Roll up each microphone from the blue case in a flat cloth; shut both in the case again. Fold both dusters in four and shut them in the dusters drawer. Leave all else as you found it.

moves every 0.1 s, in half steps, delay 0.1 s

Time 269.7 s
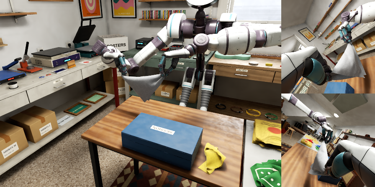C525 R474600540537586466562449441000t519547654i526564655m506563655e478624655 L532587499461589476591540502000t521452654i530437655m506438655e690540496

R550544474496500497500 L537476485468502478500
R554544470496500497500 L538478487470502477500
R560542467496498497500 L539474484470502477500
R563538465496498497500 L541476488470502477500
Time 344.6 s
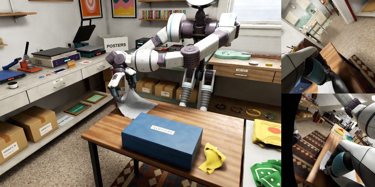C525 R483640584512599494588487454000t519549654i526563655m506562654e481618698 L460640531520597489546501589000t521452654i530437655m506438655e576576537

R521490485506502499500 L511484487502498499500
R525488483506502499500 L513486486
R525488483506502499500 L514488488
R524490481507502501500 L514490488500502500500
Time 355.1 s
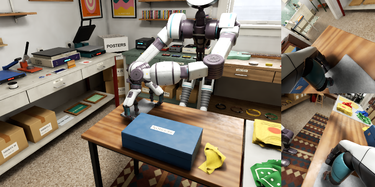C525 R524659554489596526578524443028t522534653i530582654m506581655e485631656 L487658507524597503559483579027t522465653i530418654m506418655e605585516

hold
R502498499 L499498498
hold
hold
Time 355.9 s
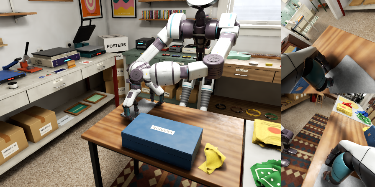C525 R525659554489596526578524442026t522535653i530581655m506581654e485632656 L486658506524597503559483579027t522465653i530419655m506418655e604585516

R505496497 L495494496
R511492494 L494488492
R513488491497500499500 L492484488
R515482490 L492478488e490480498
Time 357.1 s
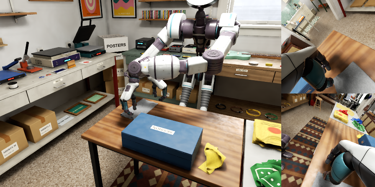C525 R530648551492598518579517441026t522535653i530581655m506581654e485632653 L484646503524597504558482580026t522465653i530419655m506418655e602578515

R504474498495498498500 L499474498
R504482498 L497482499
R502490499497500499500 L497488499
hold
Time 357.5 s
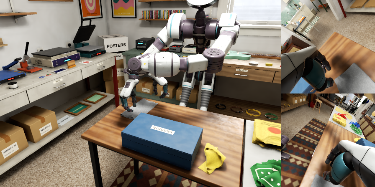C525 R531643550493599514580514442026t522535653i530581655m506581654e485631653 L484641503524597504558482580026t522465653i530419655m506418655e602576514

hold
hold
R498500501t500497500i500502500m500502500 L511496499498500501500t500502501i500498500m500498500
R495502503499500498500t500494500i500506500m500506500 L521490498496500505500t500506501i500495500m500495500e528494481
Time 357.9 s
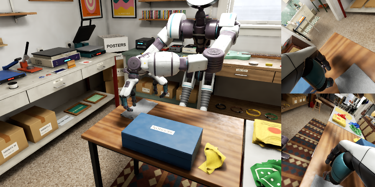C525 R531642550493599513580514441026t522535653i530582655m506582654e485631653 L484640503524597504558482579027t522465653i530419655m506418655e602575514

R488502504t500491500i500509500m500509500 L542480494494500510500t500508500i500492500m500492500e558492463
R485504506496500497500t500490500i500510500m500510500 L558472495492500515500t500508500i500492500m500493500e583496455
R480504506495500498500t500489500i500510500m500511500 L577464492490500521500i500495500e605498450
R479504507495498498500t500489500i500511500m500511500 L585460490490498523500t500502500e617498451
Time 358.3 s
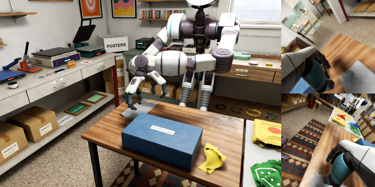C525 R529643551494599512580511441048t521524653i530592655m506592654e484631655 L492636502516599499559491580044t522474653i530410655m506410655e612575508

R477506507496498497500t500490500i500509500m500509500 L592460491488498524500e621500455
R475508508496500497500 L591464493488500524500e621504464
R474504507495500498500 L591466498488500524500e621506473
R476506506495498498500 L590470505490500523500e621508481
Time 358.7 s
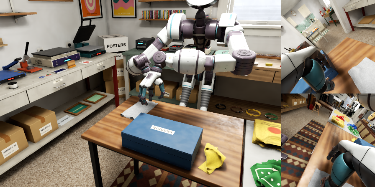C525 R524644552496600508580508441069t521513653i530602655m506603654e483630660 L509628500499599489559509580046t522475653i530409655m506409655e636575499

R479510507496498497500 L592480513490500525500e621518489
R479512504 L592484518489502526500e622522496
R481514503497500499500 L592492527490502528500e623526504
R484516504 L593498533490504528500e624532513
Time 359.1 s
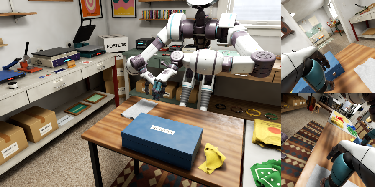C525 R520646553498600506581505442070t521513653i530603655m506603654e483629665 L527623503481596481556527578046t522475653i530409655m506409655e661577497

R484512504497500499500 L592500538488504529500e624534522
R484512504497500499500 L593504540488504529500e624536531
R482512505497500499500 L588510544488504529500e619538538
R479514507497498499500 L583514547488504529500e610542542
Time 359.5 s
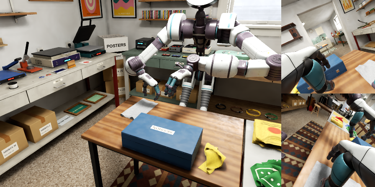C525 R516648554499600503581503442070t521513653i530603655m506603654e483629668 L545622510461588474551544574046t522475653i530409655m506409655e685584501

R478512505497498499500 L572520553487504527500e594546546
R478512505496500497500 L562526558488504524500e579550549
R481510503 L549530565487502523500e561554548
R482516505497500499500 L544538572484502522500e544560550
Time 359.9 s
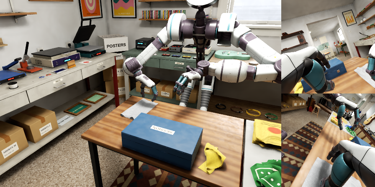C525 R512651555500600501582500442070t521513653i530603655m506603654e483629671 L558625521445577468544559568046t522475653i530409655m506409655e705592509

R485518501 L533544577483502520500e527568549
R487520500 L524550582483502520500e514572549
R491522500 L518554583485500519500e502576548
R494524501 L518554583484500517500e498572548
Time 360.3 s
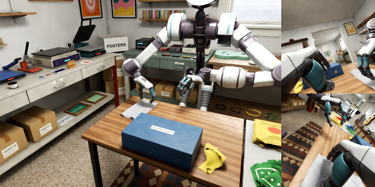C525 R509654555500600500582500442070t521513653i530603655m506603654e483629674 L564633536435565461535572560046t522475653i530409655m506409655e712605519

R498524501 L515550578483502515500e496566545
R500520500 L513542568485502515500e496554540
R500514500 L510534549489500510500e495540530
R499508498 L505522531494500505500
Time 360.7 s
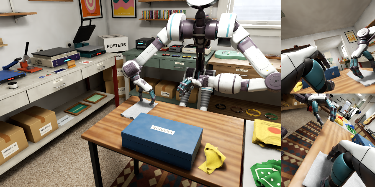C525 R509659555500600500582500442070t521513653i530603655m506603654e484630674 L567641550428553455528581552046t522475653i530409655m506409655e711617528

hold
L499504503
hold
hold
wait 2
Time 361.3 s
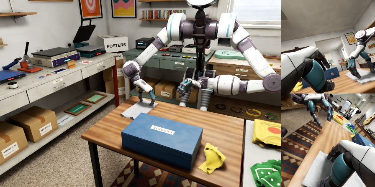C525 R509659555500600500582500442070t521513653i530603655m506603654e485630675 L568643553428552454527582551046t522475653i530409655m506409655e711620530

R500504500
R500508500500498500500
hold
R500504500
hold
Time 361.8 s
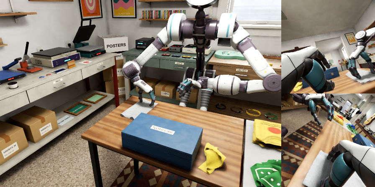C525 R509660555500600500582500443070t521513653i530603655m506603654e485631675 L568643553428552454527582551046t522475653i530409655m506409655e711620530

R501502502
R500502500
R500502500
R500502500
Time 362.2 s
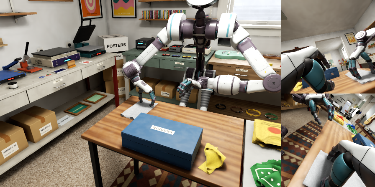C525 R509661555500600500582500443070t521513653i530603655m506603654e485631675 L568643553428552454527582551046t522475653i530409655m506409655e711620530

hold
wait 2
R500502500
R500504500
R500504500498502501500
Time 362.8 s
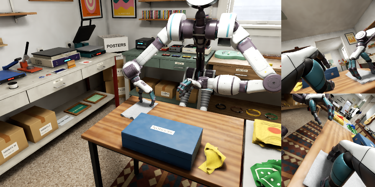C525 R509661555500600500582500443070t521513653i530603655m506603654e485631675 L568643553428552454527582551046t522475653i530409655m506409655e711620530

R500504500
hold
Ri500501500
L500500500
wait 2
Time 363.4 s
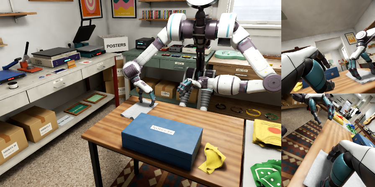C525 R509661555500600499582500442070t521512653i530603655m506603654e485631676 L568643553428552454527582551046t522475653i530409655m506409655e711620530

Rm500501501
R501502502503498501500
R503502505t500501501
R505504509
R507504510500498500500
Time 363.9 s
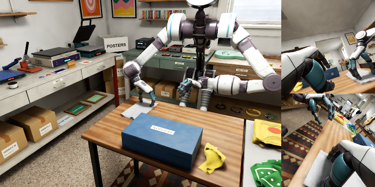C525 R509661555500600500582500443070t521513653i530603655m506603655e485631675 L568643553428552454527582551046t522475653i530409655m506409655e711620530

R509502513500496500500
R507502514503496501500t500500499m501501500
R507504514503496501500
R508504512502496499500
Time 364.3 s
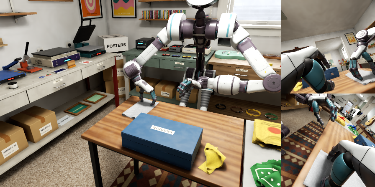C525 R511661558499600500583500445070t521513653i530604655m506604655e485630677 L568643553428552454527582551046t522475653i530409655m506409655e711620530

R508502512502496499500
R506502511
R504502507
R502502504
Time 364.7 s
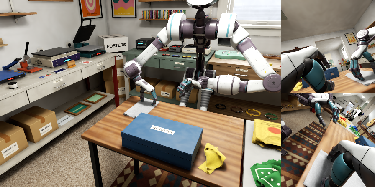C525 R512661560500600500584500446070t521513653i530604655m506604654e485630679 L568643553428552454527582551046t522475653i530409655m506409655e711620530

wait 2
R501504502m499500500
R502502504501498502500
R504502507
R503502510500498500500
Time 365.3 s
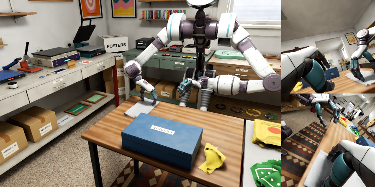C525 R513661560500600500585501447070t521513653i530604655m505603654e485630679 L568643553428552454527582551046t522475653i530409655m506409655e711620530

R506504512500498500500
R508502516500496500500i500499500
R509502518m501500501
R509502518503496501500
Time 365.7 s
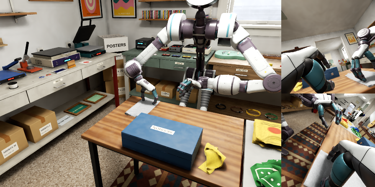C525 R514661563500600500586500448070t521513653i530603655m505603654e485629682 L568643553428552454527582551046t522475653i530409655m506409655e711620530

R511502517503496501500
R511502517
R509504518500496500500
R509502518m501501500
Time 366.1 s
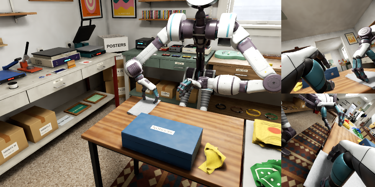C525 R516661566500600500586500450069t521513653i530603655m506603655e485628684 L568643553428552454527582551046t522475653i530409655m506409655e711620530

R509502518
R510502515502498499500
R508502512502496499500
R505502506i500501500
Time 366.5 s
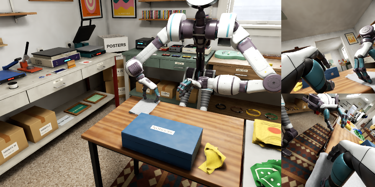C525 R518661570500600500587500451070t521513653i530603655m506603654e485627687 L568643553428552454527582551046t522475653i530409655m506409655e711620530

R502502504m500501500
hold
R501502502m499501501
hold
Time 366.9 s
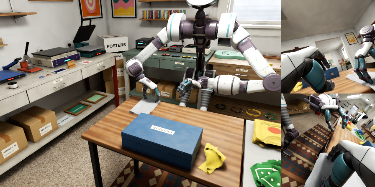C525 R518661570500600500588500452070t521513653i530603655m506604654e485627688 L568643553428552454527582551046t522475653i530409655m506409655e711620530

hold
hold
R500502500501500502500
hold
hold
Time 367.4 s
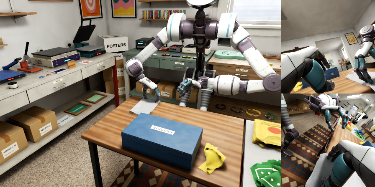C525 R518661570500600500588500452070t521513653i530603655m505603655e485627688 L568643553428552454527582551046t522475653i530409655m506409655e711620530

R500496500500502500500t500502500i500498500m500498500 L497502504t500501500m500499500
R498486501500504500500t500505500i500495500m500495500 L496506505t500505500i500496500m500495500
R497474504499508498500t501509500i500495500m500497499 L492510511499500503500t500507500i500493500m500493500
R495468507497512495500t501518498i500489499m500494498 L489512514
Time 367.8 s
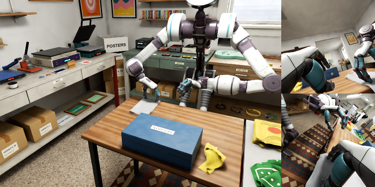C525 R518660570500600500587500451066t521515653i530601655m505601655e484627688 L567644554428552454527582551049t521476653i530408655m506407655e710621531

R493468513493518490500t501522497i500486498m500492498 L486516521497502504500
R490474516491524487500t499494501i500502501m500500501 L482518523
R489482522489526483500t499486502i500508501 L482520525496502502500e475522508
R488490524487526480500 L482520525497502504500e472522508
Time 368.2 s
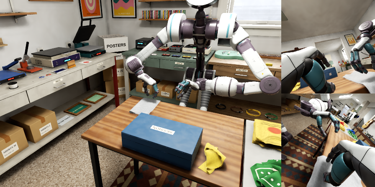C525 R517654572506600496581493441040t522532652i530590654m505595653e485625695 L564647557426550454525583549059t521482653i530402655m506402655e707625533

R489494526486528478500 L483520524497502504500e475520508
R489496526488528477500 L483520524
R487494527487528480500 L482518523496500502500
R487496527487528480500 L481520524496502502500
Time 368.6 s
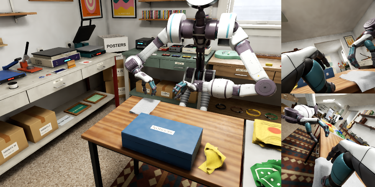C525 R515652577518597485566477429060t521518653i530598655m505598655e494626710 L561650562425547454524585547060t521482653i530402655m506402655e702629535

R489496526487528480500 L480518522
R489496526487526480500 L480518522499502503500
R490498525487526480500 L479518520499500503500e472520510
R490500525485528481500 L479518520496500502500e469518509
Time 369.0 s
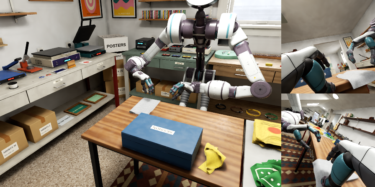C525 R513650581528592473547462421060t521518653i530598655m505598655e508630722 L557654566424545454524586546060t521482653i530402655m506402655e697634537

R492504524485528483500 L476516519e469518509
R497510524483526484500 L476518519498500501500
R500516522480526488500 L475516517
R502520521478526489500 L475516517498500501500
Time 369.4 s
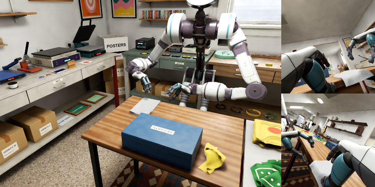C525 R512650585533584457526448418060t521518653i530598655m505598655e527635730 L552657570423544453522587544060t521482653i530402655m506402655e691638540

R504522521478526491500 L472516516
R505526518476526492500 L472516516
R505528518476526492500 L472514515e468514508
R506528517476526492500 L474516516498502501500
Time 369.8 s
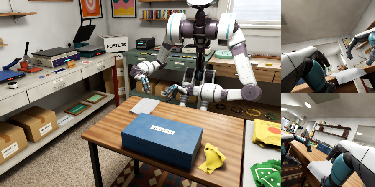C525 R512654589529574439508435425060t521518653i530598655m505598655e552641733 L546660574423543453522587544060t521482653i530402655m506402655e686642543

R507528519476526492500e621514485 L472514515
R508528516474526493500e606504488 L472516515
R507528514475526495500e592502486 L472514515
R509534509475524495500e587504477 L472516516498500501500
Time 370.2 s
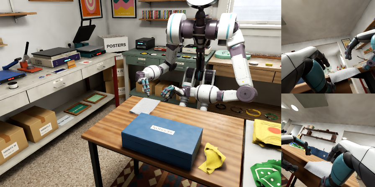C525 R513658591521560423491422437060t521518653i530598655m505598655e577644730 L541663576422542453522588543060t521482653i530402655m506402655e680644545

R510536502478522496500e575508470 L476514515
R509534495480518497500e558508468 L479510511
R507528492486514498500e536508474 L484510508
R503520489489508501500e518506482 L489504506
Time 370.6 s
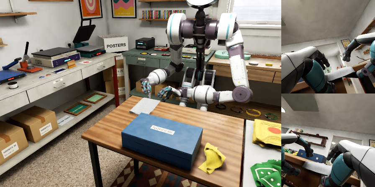C525 R514665592510546412480414453060t521518653i530598655m505598655e592645725 L536666579422541452521588542060t521482653i530402655m506402655e674647548

Re505504493 L496504502
hold
hold
R500500500
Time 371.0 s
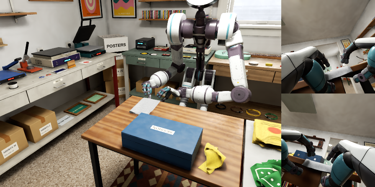C525 R514667590506542409479412458060t521518653i530598655m505598655e594646723 L534667580422541453521588542060t521482653i530402655m506402655e673648548

hold
hold
R498500496500502500500e492498506 L498500496
R495500494e481498512 L498500492
R489500488e472500510 L496500484
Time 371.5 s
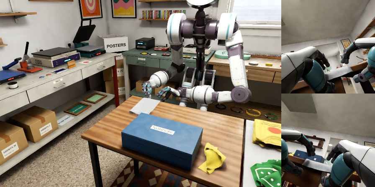C525 R514667590506542409479412458060t521518653i530598655m505598655e594646723 L534667580422541453521588542060t521482653i530402655m506402655e673647548

R485500483e466504504 L494502476
R481498476e468510494 L491500469
R481498472e470514486 L489502465499498498500
R479498468e472516481 L488500463
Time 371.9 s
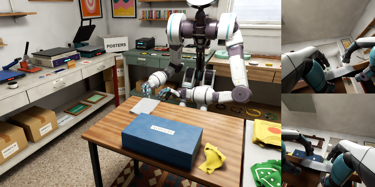C525 R511667587506542409478412458060t521518653i530598655m505598655e588647724 L533667575422541453521588542060t521482653i530402655m506402655e673646546

R481498467e474516480 L486500464
R483500471e477514482 L486500469
R487498475e481512485 L486498473
R491498482e486506489 L490498480
